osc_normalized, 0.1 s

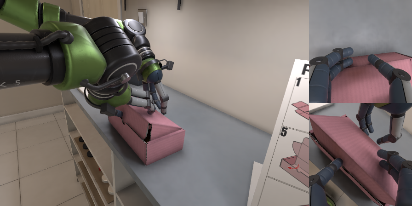R 493 -22 94, 69 30 -66, 63 -69 35, 69, tips 0 -44 146, 12 40 147, -12 45 146. L 599 -3 67, 19 -24 -95, -18 -96 21, 28, tips 0 23 146, 12 -22 146, -12 -22 146. Base. Camera 277 -385 313, 56 71 -42, 80 -60 5

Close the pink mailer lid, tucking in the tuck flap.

[-0.012, -0.012, -0.008, -0.030, 0.039, 0.076, -0.06, 0.000, 0.000, 0.000, 0.000, 0.009, 0.000, 0.000, 0.010, 0.005, 0.000, 0.000, 0.000, 0.000, 0.000, 0.000, 0.54, 0.000, 0.000, 0.000, 0.000, 0.000, 0.000, 0.000, 0.000, 0.000, 0.000, 0.000, 0.000]
